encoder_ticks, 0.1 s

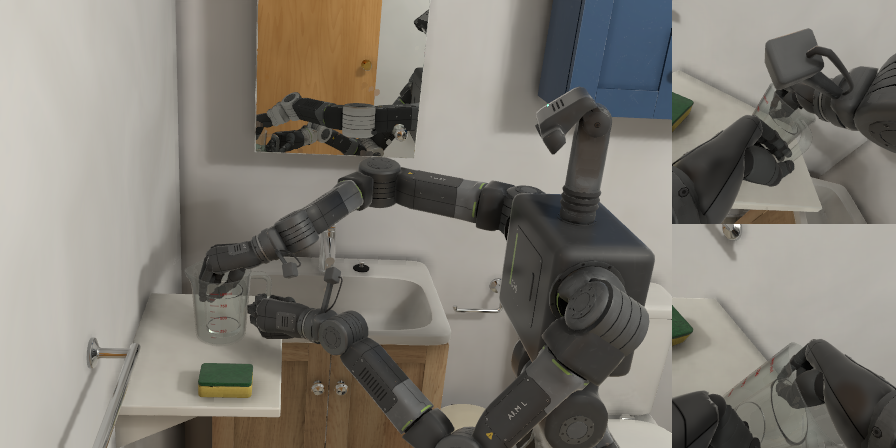R joints 92 30 -96 86 -145 56 -120, 662 -120 91, 40 -13 -91, 90 23 37, 0, tips 13 41 123, 16 57 126, 6 45 63, -10 43 56, -22 41 51. L joints 33 3 -39 95 -162 37 -95, 544 -131 82, 19 -95 -24, -98 -18 -5, 4, tips 15 -37 124, 19 -56 126, 4 -57 125, -13 -55 121, -28 -52 109. Torso joints 342. Camera 523 1219 808, -7 -92 -38, -100 5 6
3098,2393,958,3032,400,2689,688,0,13,41,123,16,57,126,6,45,63,-10,43,56,-22,41,51,2427,2086,1604,3134,205,2470,972,4,15,-37,124,19,-56,126,4,-57,125,-13,-55,121,-28,-52,109,342

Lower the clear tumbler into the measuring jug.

3098,2393,958,3031,399,2688,688,1,14,35,123,16,61,125,6,44,64,-10,42,57,-22,41,52,2427,2086,1605,3133,205,2473,973,0,18,-64,112,19,-39,119,4,-52,123,-12,-51,119,-27,-53,109,342
